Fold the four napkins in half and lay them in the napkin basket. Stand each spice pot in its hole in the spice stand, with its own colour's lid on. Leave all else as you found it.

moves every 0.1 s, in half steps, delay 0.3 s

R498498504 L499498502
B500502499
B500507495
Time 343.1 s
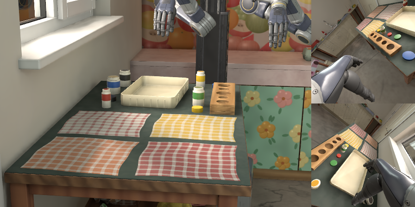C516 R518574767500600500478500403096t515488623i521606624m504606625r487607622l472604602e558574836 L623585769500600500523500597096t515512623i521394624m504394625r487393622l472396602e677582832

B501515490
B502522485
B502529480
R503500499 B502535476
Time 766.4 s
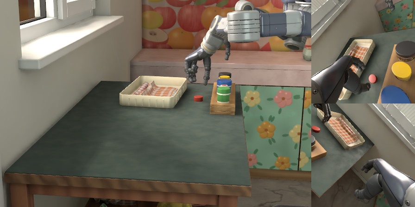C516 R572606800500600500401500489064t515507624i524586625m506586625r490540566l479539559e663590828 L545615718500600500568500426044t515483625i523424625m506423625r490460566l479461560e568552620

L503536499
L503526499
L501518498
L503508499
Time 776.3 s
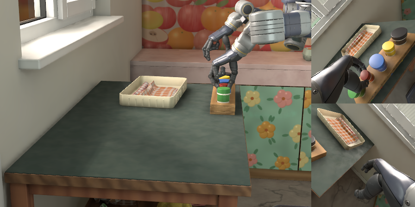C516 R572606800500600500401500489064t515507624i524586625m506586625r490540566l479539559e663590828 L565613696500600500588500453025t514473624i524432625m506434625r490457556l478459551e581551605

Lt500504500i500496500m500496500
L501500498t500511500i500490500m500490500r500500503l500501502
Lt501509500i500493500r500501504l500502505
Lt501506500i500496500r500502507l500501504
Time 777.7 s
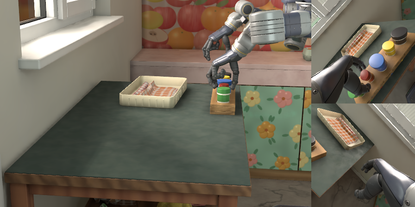C516 R571606800500600500401500489064t515507624i524586625m506586625r490540566l479539559e663590828 L565613696500600500588500453048t515485624i524422625m506422625r490459566l478460558e581551605

L500480500
L503474499
L503468499
L503466499e504474500
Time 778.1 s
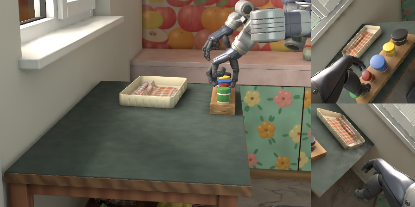C516 R572606800500600500401500489064t515507624i524586625m506586625r490540566l479539559e663590828 L565610696500600500588500453048t515485624i524422625m506422625r490460566l479461559e581550605

L503466499e505472498
L503470499
L501482498
hold
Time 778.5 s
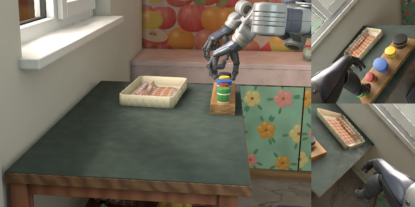C516 R571606800500600500401500489064t515507624i524586625m506586625r490540566l479539559e663590828 L565604696500600500588500453048t515485624i524422625m506422625r490460566l478461560e582545604

hold
hold
L498488490t500508500i500491500m501491500
L496476478t500510500i500489500m501489500
L493472465
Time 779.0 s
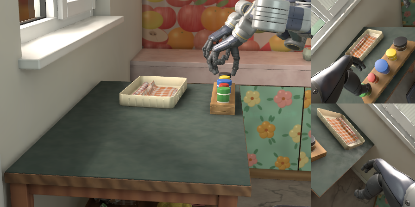C516 R571606800500600500401500489064t515507624i524586625m506586625r490540566l479539559e663590828 L565600696500600500588500453048t515485624i524422625m506422625r490460566l478461560e583543604

L494474456t500505500
L490478450
L488484449e570508465
L488488449e570508469
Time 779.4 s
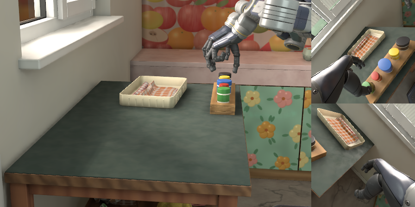C516 R571606800500600500401500488064t515507624i524586625m506586625r490540566l479539559e663590828 L564596691500600500588500453066t515494624i524412625m507412625r490460566l478461560e589541599

L488488446
L488490444
L488492442
L487492439500498500500
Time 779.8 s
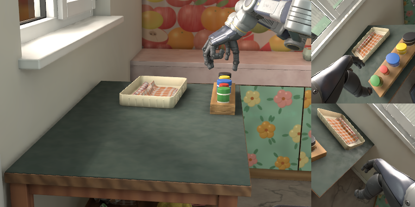C516 R572606800500600500401500489064t515507624i524586625m506586625r490540566l479539559e663590828 L561593680500600500588500453070t515496624i524411625m507411625r490460566l478461560e605543591

L487494439e559518490
L488496444e551516493
L491498452e541518494
L493498465e526514498
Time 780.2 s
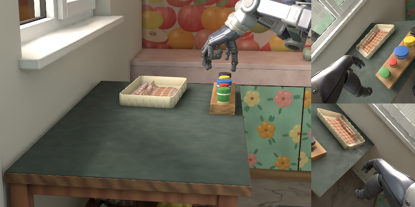C516 R572606800500600500401500489064t515507624i524586625m506586625r490540566l479539559e663590828 L558591667500600500589500454070t515496624i524411625m507411625r490460566l478461560e620549587

L497498476e516506499
L499500488e510502498
hold
hold
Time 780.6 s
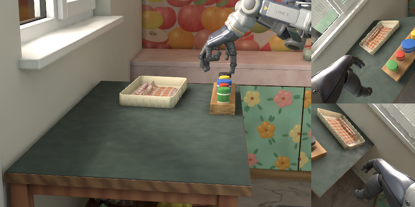C516 R572606800500600500401500489064t515507624i524586625m506586625r490540566l479539559e663590828 L555590657500600500589500454070t515496624i524411625m507411625r490460566l478461560e629552586

hold
hold
hold
hold
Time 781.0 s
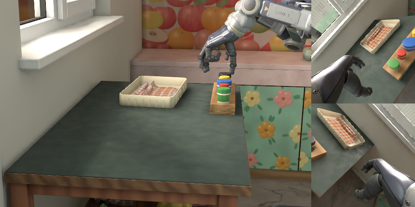C516 R571606800500600500401500489064t515507624i524586625m506586625r490540566l479539559e663590828 L555590655500600500589500454070t515496624i524411625m507411625r490460566l478461560e630552586

hold
hold
hold
hold
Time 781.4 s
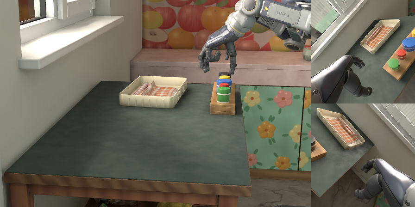C516 R571606800500600500401500489064t515507624i524586625m506586625r490540566l479539559e663590828 L555590655500600500589500454070t515496624i524411625m507411625r490460566l478461560e630552586

hold
hold
hold
hold
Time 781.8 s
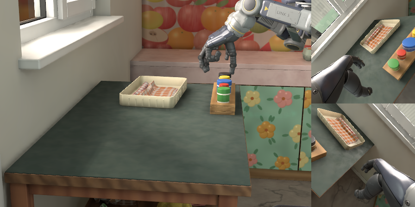C516 R571606800500600500401500489064t515507624i524586625m506586625r490540566l479539559e663590828 L555590655500600500589500454070t515496624i524411625m507411625r490460566l478461560e630552586

done
